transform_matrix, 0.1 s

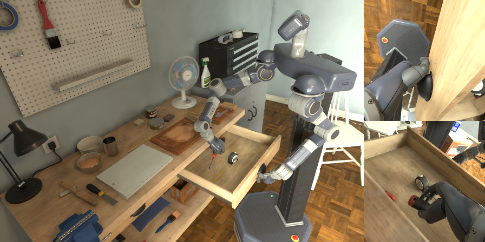R 389 -121 99, 6 -33 -94, -89 41 -20, 25, tips 14 26 124, 25 67 125, 4 66 125, -9 40 58, -21 39 53. L 145 31 26, 7 -98 -19, 1 -19 98, 0, tips 54 -89 73, 20 -36 106, 6 -38 105, -16 -134 108, -35 -118 92. Camera 663 1082 1057, -5 -86 -51, -99 10 -7
right matrix: -0.456 -0.888 0.058 0.389 -0.847 0.413 -0.334 -0.121 0.273 -0.202 -0.941 0.099; gripper: 0.025; thumb: 0.014 0.026 0.124; index: 0.025 0.067 0.125; middle: 0.004 0.066 0.125; ring: -0.009 0.040 0.058; little: -0.021 0.039 0.053
left matrix: 0.998 0.011 0.065 0.145 0.066 -0.190 -0.980 0.031 0.001 0.982 -0.190 0.026; gripper: 0.000; thumb: 0.054 -0.089 0.073; index: 0.020 -0.036 0.106; middle: 0.006 -0.038 0.105; ring: -0.016 -0.134 0.108; little: -0.035 -0.118 0.092

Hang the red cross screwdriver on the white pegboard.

right matrix: -0.456 -0.888 0.056 0.388 -0.846 0.414 -0.335 -0.121 0.275 -0.200 -0.940 0.107; gripper: 0.011; thumb: 0.020 0.068 0.104; index: 0.021 0.045 0.117; middle: 0.005 0.044 0.114; ring: -0.010 0.041 0.056; little: -0.021 0.041 0.052
left matrix: 0.998 0.013 0.064 0.143 0.065 -0.191 -0.979 0.033 0.000 0.981 -0.191 0.027; thumb: 0.053 -0.088 0.072; index: 0.020 -0.039 0.107; middle: 0.006 -0.037 0.101; ring: -0.016 -0.133 0.108; little: -0.034 -0.117 0.092
